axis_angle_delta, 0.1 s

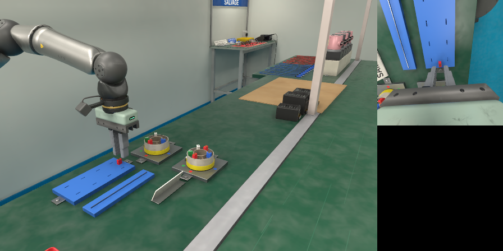R 418 -344 45, 0 0 -100, 0 100 0, 19. Base. Camera -23 -879 386, 76 53 -37, 57 -82 -1

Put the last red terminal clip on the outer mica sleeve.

position: -0.1 0.1 -0.6; rotation: -0.35 0.37 0.86 0.1
base: 0.0 0.0 0.0
